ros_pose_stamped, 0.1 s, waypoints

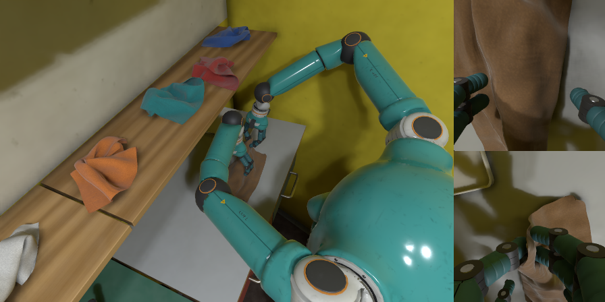R 544 -203 899, 16 13 -98, -98 -11 -17, 0, tips 0 -8 146, 12 9 147, -12 9 148. L 529 -91 862, 3 -4 -100, 99 13 2, 81, tips 0 50 146, 12 -48 147, -12 -49 147. Base. Camera 50 418 1659, 50 -49 -71, -75 -66 -7
right_pose: {position: {x: 0.5442, y: -0.2033, z: 0.8988}, orientation: {x: -0.744, y: 0.660, z: -0.014, w: 0.103}}
right_gripper: {position: 0.0000}
right_thumb: {thumb_x: 0.0000, thumb_y: -0.0080, thumb_z: 0.1463}
right_index: {index_x: 0.0115, index_y: 0.0089, index_z: 0.1473}
right_middle: {middle_x: -0.0115, middle_y: 0.0090, middle_z: 0.1478}
left_pose: {position: {x: 0.5294, y: -0.0907, z: 0.8622}, orientation: {x: 0.658, y: 0.752, z: -0.007, w: 0.025}}
left_gripper: {position: 0.0811}
left_thumb: {thumb_x: 0.0000, thumb_y: 0.0498, thumb_z: 0.1456}
left_index: {index_x: 0.0115, index_y: -0.0482, index_z: 0.1468}
left_middle: {middle_x: -0.0115, middle_y: -0.0486, middle_z: 0.1470}
base: {forward: 0.0000, left: 0.0000, turn_left: 0.000}

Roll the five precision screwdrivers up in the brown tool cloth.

right_pose: {position: {x: 0.5456, y: -0.2014, z: 0.9026}, orientation: {x: -0.743, y: 0.660, z: -0.015, w: 0.111}}
right_thumb: {thumb_x: 0.0000, thumb_y: 0.0029, thumb_z: 0.1418}
right_index: {index_x: 0.0115, index_y: 0.0012, index_z: 0.1437}
right_middle: {middle_x: -0.0115, middle_y: -0.0004, middle_z: 0.1440}
left_pose: {position: {x: 0.5299, y: -0.0935, z: 0.8492}, orientation: {x: 0.657, y: 0.753, z: -0.003, w: 0.032}}
left_gripper: {position: 0.0820}
left_thumb: {thumb_x: 0.0000, thumb_y: 0.0505, thumb_z: 0.1456}
left_index: {index_x: 0.0115, index_y: -0.0480, index_z: 0.1468}
left_middle: {middle_x: -0.0115, middle_y: -0.0490, middle_z: 0.1470}
base: {forward: 0.0001, left: 0.0000, turn_left: 0.000}
